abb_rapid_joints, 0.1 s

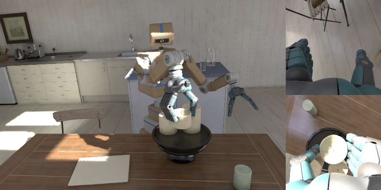R joints 77 45 44 -155 108 -81, 725 -499 287, 25 -9 -96, -36 -93 -1, 82, tips 0 -56 180, 43 53 184, 14 53 184, -14 53 184, -43 53 184. L joints 25 24 105 33 -88 41, 632 250 29, 53 -23 -81, -79 -47 -39, 156, tips 0 97 180, 43 -93 183, 14 -93 183, -14 -93 183, -43 -93 183. Torso joints 399. Camera 1375 -1186 736, -76 55 -34, 61 79 -7
T_ROB_R: MoveAbsJ [77.2,44.6,44.0,-154.7,108.5,-80.9], vmax, fine, tool0;
T_ROB_R: g_MoveTo 82.3;
T_ROB_R: Set_thumb [0.0,-55.5,179.8];
T_ROB_R: Set_index [42.7,52.6,183.7];
T_ROB_R: Set_middle [14.2,52.6,183.7];
T_ROB_R: Set_ring [-14.2,52.7,183.7];
T_ROB_R: Set_little [-42.7,52.5,183.7];
T_ROB_L: MoveAbsJ [24.5,23.9,105.0,33.1,-87.8,41.5], vmax, fine, tool0;
T_ROB_L: g_MoveTo 156.4;
T_ROB_L: Set_thumb [0.0,96.6,180.2];
T_ROB_L: Set_index [42.7,-93.4,183.4];
T_ROB_L: Set_middle [14.2,-93.4,183.4];
T_ROB_L: Set_ring [-14.2,-93.4,183.4];
T_ROB_L: Set_little [-42.7,-93.4,183.4];
Set_torso [399.4];

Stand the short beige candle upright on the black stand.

T_ROB_R: MoveAbsJ [75.2,44.2,45.0,-154.4,107.8,-79.2], vmax, fine, tool0;
T_ROB_R: g_MoveTo 67.6;
T_ROB_R: Set_thumb [0.0,-27.5,176.1];
T_ROB_R: Set_index [42.7,40.5,182.7];
T_ROB_R: Set_middle [14.2,39.5,182.7];
T_ROB_R: Set_ring [-14.2,39.6,182.7];
T_ROB_R: Set_little [-42.7,40.4,182.7];
T_ROB_L: MoveAbsJ [24.5,23.9,105.1,33.1,-87.8,41.5], vmax, fine, tool0;
